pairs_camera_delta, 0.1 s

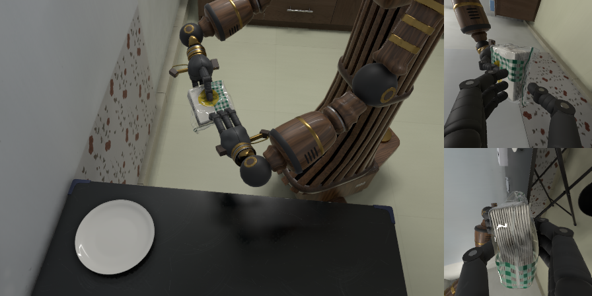R -39 -143 1139, 25 92 -30, -10 34 94, 27, tips 0 -22 144, 23 21 146, 0 23 147, -23 22 146. L -3 -69 1088, -36 -53 77, 11 79 60, 33, tips 0 26 145, 23 -25 147, 0 -25 146, -23 -25 147. Camera 1713, 1 -58 -82

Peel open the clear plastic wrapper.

R: position x=-5 y=+17 z=+7 rotation rx=+5.3 ry=-0.9 rz=+1.3 grip=-15 thumb thumb_x=+0 thumb_y=+16 thumb_z=-6 index index_x=+0 index_y=-9 index_z=-3 middle middle_x=+0 middle_y=-10 middle_z=-3 ring ring_x=+0 ring_y=-9 ring_z=-3 | L: position x=-8 y=+12 z=+12 rotation rx=-2.3 ry=+0.8 rz=-0.6 grip=+1 thumb thumb_x=+0 thumb_y=+0 thumb_z=+0 index index_x=+0 index_y=+0 index_z=+0 middle middle_x=+0 middle_y=+0 middle_z=+0 ring ring_x=+0 ring_y=+0 ring_z=+0
